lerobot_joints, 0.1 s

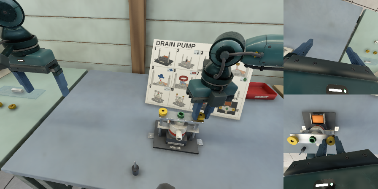R joints 112 35 -108 106 -74 80 53, 432 -124 947, 0 0 -100, 24 -97 0, 26. L joints 104 71 -85 108 101 -106 39, 402 348 1014, 0 0 -100, 0 100 0, 110. Torso joints 330. Base. Head 9 39. Camera 114 13 1269, 77 12 -63, 15 -99 0
{"right_j1.pos": 111.9, "right_j2.pos": 34.9, "right_j3.pos": -107.8, "right_j4.pos": 106.0, "right_j5.pos": -74.0, "right_j6.pos": 80.5, "right_j7.pos": 53.1, "right_grip.pos": 24, "left_j1.pos": 104.4, "left_j2.pos": 70.8, "left_j3.pos": -85.2, "left_j4.pos": 108.5, "left_j5.pos": 100.6, "left_j6.pos": -105.8, "left_j7.pos": 39.4, "left_grip.pos": 100, "t1.pos": 330.0, "forward.pos": 0.0, "left.pos": 0.0, "turn_left.pos": 0.0, "pan.pos": 8.7, "tilt.pos": 39.2}

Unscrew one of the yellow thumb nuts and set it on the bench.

{"right_j1.pos": 110.1, "right_j2.pos": 35.5, "right_j3.pos": -105.5, "right_j4.pos": 106.2, "right_j5.pos": -75.2, "right_j6.pos": 82.1, "right_j7.pos": 26.6, "right_grip.pos": 0, "left_j1.pos": 104.4, "left_j2.pos": 70.8, "left_j3.pos": -85.1, "left_j4.pos": 108.5, "left_j5.pos": 100.7, "left_j6.pos": -105.9, "left_j7.pos": 39.4, "left_grip.pos": 100, "t1.pos": 329.7, "forward.pos": 0.0, "left.pos": 0.0, "turn_left.pos": 0.0, "pan.pos": 8.7, "tilt.pos": 39.2}
